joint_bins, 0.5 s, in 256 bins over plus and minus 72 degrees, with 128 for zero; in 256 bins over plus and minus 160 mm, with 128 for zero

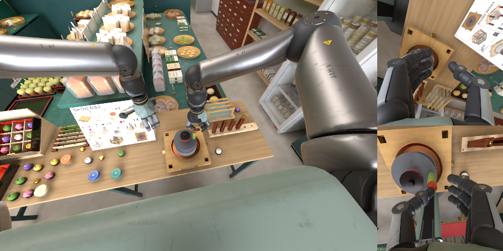R joints 104 24 -117 111 -70 3 -95, 465 -128 245, 1 -8 -100, 0 -100 8, 25, tips 0 -19 143, 23 22 147, 0 23 147, -23 22 147. L joints 110 23 -114 105 -70 14 13, 498 102 306, -1 0 -100, 92 38 -1, 31, tips 0 25 145, 23 -24 146, 0 -24 146, -23 -23 146. Torso joints 929. Base. Camera 122 -12 803, 54 -11 -83, -19 -98 0

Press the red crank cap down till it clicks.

131 129 130 131 126 131 130 74 128 132 127 128 128 128 128 128 128 128 128 128 128 129 128 129 128 127 129 64 128 128 128 128 128 128 128 128 128 128 128 128 129 128 128 128
